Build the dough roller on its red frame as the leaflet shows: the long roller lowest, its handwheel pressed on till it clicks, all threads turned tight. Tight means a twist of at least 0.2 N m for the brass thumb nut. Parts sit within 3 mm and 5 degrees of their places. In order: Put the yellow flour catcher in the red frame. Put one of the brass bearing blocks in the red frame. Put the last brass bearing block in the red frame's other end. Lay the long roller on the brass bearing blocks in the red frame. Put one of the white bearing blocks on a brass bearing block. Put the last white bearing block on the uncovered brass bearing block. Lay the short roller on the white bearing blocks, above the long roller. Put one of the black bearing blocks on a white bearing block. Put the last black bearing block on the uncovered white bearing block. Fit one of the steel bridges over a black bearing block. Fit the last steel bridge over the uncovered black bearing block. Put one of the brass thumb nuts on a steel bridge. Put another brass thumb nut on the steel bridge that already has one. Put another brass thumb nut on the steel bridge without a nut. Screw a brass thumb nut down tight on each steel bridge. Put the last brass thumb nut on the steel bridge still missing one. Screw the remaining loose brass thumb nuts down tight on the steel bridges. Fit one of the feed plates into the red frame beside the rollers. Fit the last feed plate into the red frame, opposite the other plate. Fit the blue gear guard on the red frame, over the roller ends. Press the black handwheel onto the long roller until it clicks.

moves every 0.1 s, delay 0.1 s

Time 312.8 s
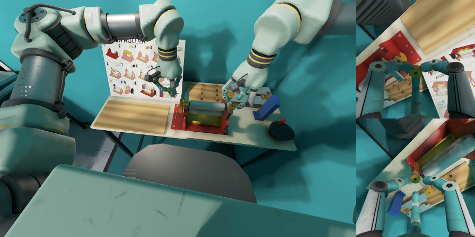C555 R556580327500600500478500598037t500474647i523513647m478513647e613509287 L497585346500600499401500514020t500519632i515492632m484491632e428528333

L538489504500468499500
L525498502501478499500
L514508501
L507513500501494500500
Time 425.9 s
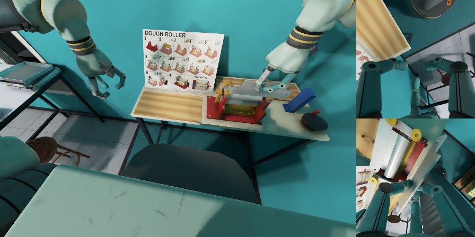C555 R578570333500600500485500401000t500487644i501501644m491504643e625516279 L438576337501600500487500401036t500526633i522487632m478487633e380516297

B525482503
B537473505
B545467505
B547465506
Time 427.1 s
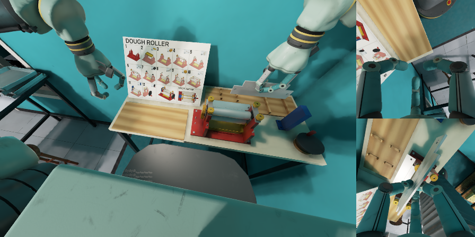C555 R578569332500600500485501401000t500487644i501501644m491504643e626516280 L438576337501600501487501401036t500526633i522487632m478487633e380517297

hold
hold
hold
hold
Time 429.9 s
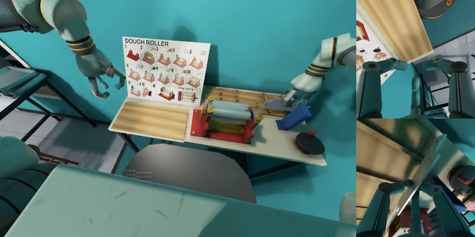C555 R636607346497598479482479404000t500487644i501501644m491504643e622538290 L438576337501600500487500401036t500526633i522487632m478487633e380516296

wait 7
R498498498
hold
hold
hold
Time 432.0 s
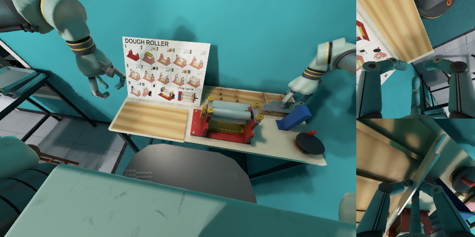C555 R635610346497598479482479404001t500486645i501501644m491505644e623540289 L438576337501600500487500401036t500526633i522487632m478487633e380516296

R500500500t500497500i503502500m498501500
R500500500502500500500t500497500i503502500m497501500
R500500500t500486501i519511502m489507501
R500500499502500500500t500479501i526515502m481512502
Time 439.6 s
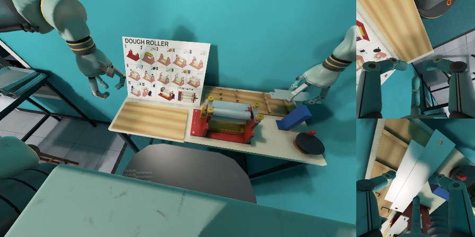C555 R633591344500600500483500401070t500446646i531520646m468520646e633530273 L438576337501600500487500401036t500526633i522487632m478487633e380516296

R474469479
R481481484
R488488491
R494494495
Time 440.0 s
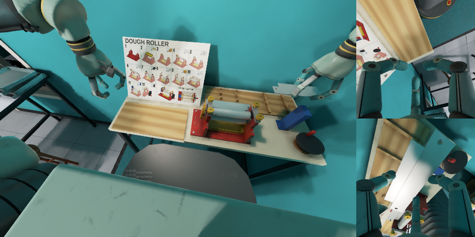C555 R625579338500600500483500401070t500446646i531520646m468520646e635524268 L438576337501600500487500401036t500526633i522487632m478487633e380516297

hold
hold
hold
hold
B497502499
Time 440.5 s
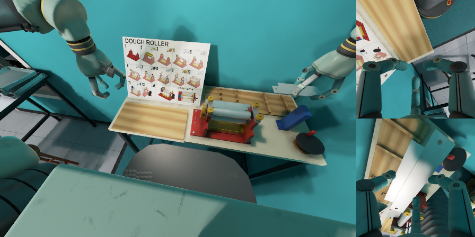C555 R624578337500600500483500401070t500446646i531520646m468520646e635523267 L438576337501600500487500401036t500526633i522487632m478487633e380516297

B488509498
B475520495
R496495495501501500500 B462529493
B455535491
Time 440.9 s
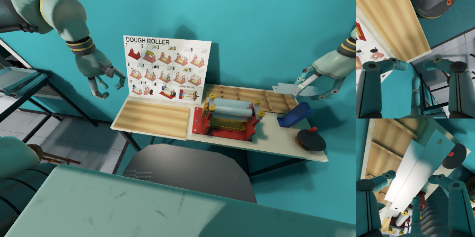C556 R623579336499600499483499401070t500446646i531520646m468520646e634523267 L437576336500600500487500401035t500526633i522487632m478487633e378516295

B453536491
B457533492
B466526494
B479517496
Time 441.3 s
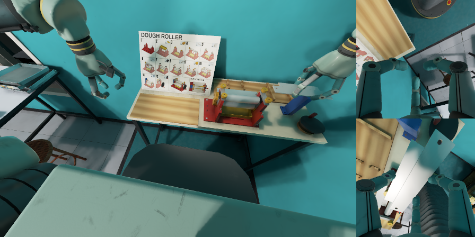C555 R624577338500600501482501402070t500446646i531520646m468520646e638523270 L439576338501600501487501401035t500526633i522487632m478487633e383516300

hold
hold
hold
hold
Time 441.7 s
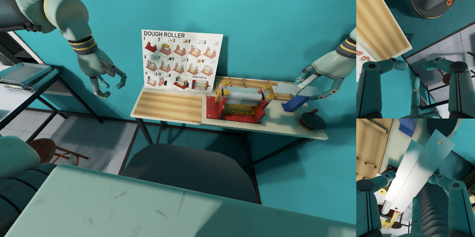C555 R624579338500600500482500402070t500446646i531520646m468520646e635524268 L439576338501600500487500401035t500526633i522487632m478487633e380516297

hold
hold
hold
hold
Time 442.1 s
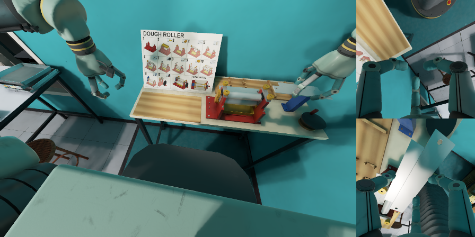C555 R624578337500600500482500402070t500446646i531520646m468520646e635523267 L438576337501600500487500401035t500526633i522487632m478487633e380516297

hold
hold
hold
hold
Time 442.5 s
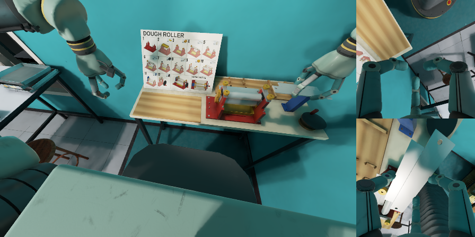C555 R624578337500600500482500402070t500446646i531520646m468520646e635523267 L438576337501600500487500401035t500526633i522487632m478487633e380516297

hold
R489499497504500499500
R476500494508499499500
R457502490513499498500
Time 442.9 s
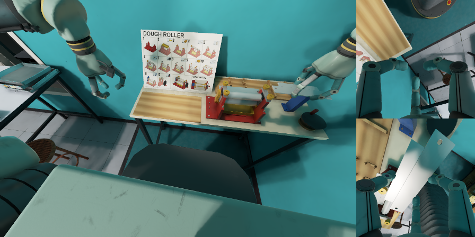C555 R622578337500600502482502402070t500446646i531520646m468520646e635523267 L438576337501600500487500401035t500526633i522487632m478487633e380516297

R442503486518499497500
R430504483522498496500
R423505482524498496500
R424505482524498496500
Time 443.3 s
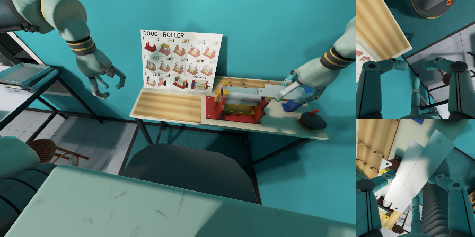C555 R605580334504598520484521403070t500446646i531520646m468520646e638527262 L438576337501600500487500401035t500526633i522487632m478487633e380516297

R429505483522498497500
R441509486518498498500m501489499
R454514489514499499500
R468520492
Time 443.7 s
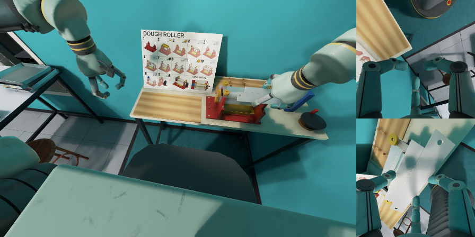C555 R584582330508590542488543411071t500446646i531520646m467520646e638529264 L438576337501600500487500401035t500526633i522487632m478487633e380516297

R479524495
R487526497e495511514
R492527500e496512512
R495523502
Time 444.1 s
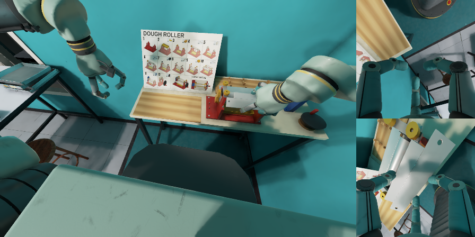C555 R577590329508588547487548413071t500446646i531520646m467521646e636532270 L438576337501600500487500401035t500526633i522487632m478487633e380516297

R498519505
R500515508
R501513509
R501510509
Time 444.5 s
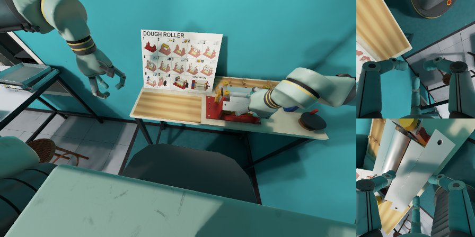C555 R576596331507588547487547413071t500446646i531520646m467521646e635535273 L438576337501600500487500401035t500526633i522487632m478487633e380516297

R501508507
R501504504
hold
hold
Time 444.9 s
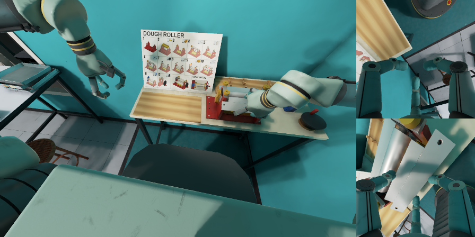C555 R577599333507588547487547413071t500446646i531520646m467521646e634537274 L438576337501600500487500401035t500526633i522487632m478487633e380516297

R500499499
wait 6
R501498500
hold
hold
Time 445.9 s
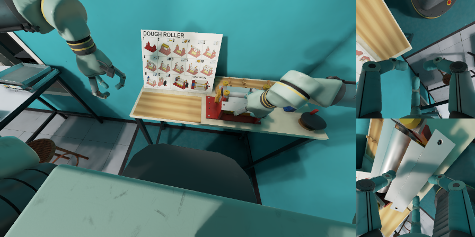C555 R577599334507588547488547413071t500446646i531520646m467521646e634537274 L438576337501600500487500401035t500526633i522487632m478487633e380516297

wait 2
R500500499501499500500
R501501500
R502503501501499501500
R502503501501500501500
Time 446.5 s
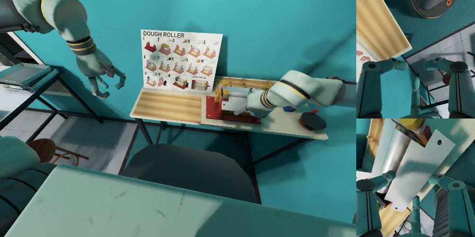C555 R577600334507588547488548413071t500446646i531520646m467521646e634538274 L438576337501600500487500401035t500526633i522487632m478487633e380516297

R501503500
R500503500
R500502499
hold
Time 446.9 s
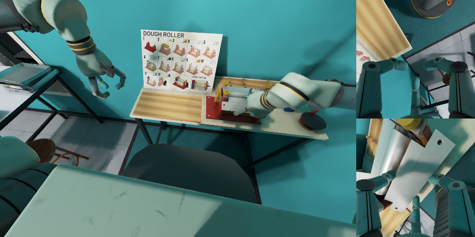C555 R577601334506588548488548413071t500446646i531520646m467521646e635539273 L438576337501600500487500401035t500526633i522487632m478487633e380516297

hold
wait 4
R500499498
R500500498
R499501498
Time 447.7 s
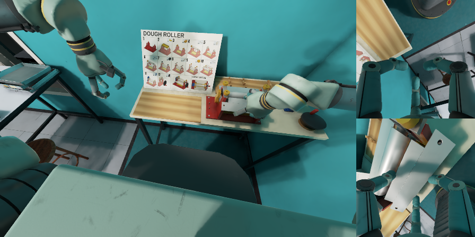C555 R578602334506588548488548413071t500446646i531520646m467521646e635539273 L438576337501600500487500401035t500526633i522487632m478487633e380516297

hold
R499501499
hold
R500500499
